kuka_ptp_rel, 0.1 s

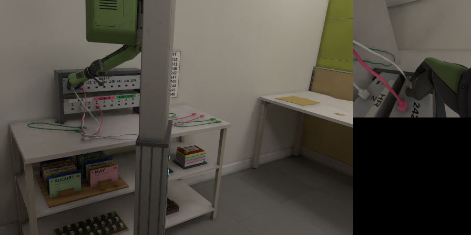R joints -26 57 79 2 -2, 414 -573 966, 47 -61 -64, 80 60 1, 10, tips 17 29 124, 16 65 125, 6 44 65, -10 42 58. Torso joints 894. Base. Camera -206 1075 1352, 2 -95 -30, -100 -4 7

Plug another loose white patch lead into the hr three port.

PTP_REL {A1 -4.01, A2 4.29, A3 4.33, A4 -3.21, A5 4.85}
GRIP(11.1)
SET_index({index_x -0.3, index_y 1.8, index_z 0.0})
SET_ring({ring_x 0.0, ring_y 0.3, ring_z 2.5})
